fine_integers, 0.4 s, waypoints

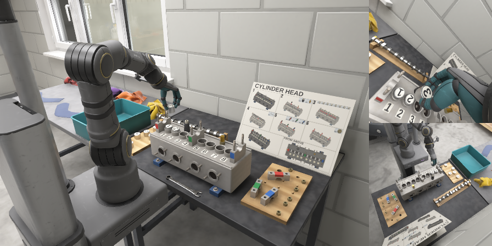R 399 89 1035, 0 1 -100, 98 -19 0, 25, tips 13 19 105, 20 57 105, 6 56 105. Base. Camera -276 -609 1433, 66 61 -44, 66 -75 -5
39931,8924,103460,-24164,-19976,-14,2497,1274,1912,10451,2002,5728,10541,564,5609,10490,0,0,0

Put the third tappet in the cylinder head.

40908,3907,96860,-25682,-18125,29,1055,1373,3554,10060,1858,4762,10275,530,4914,10258,-4,-1,1
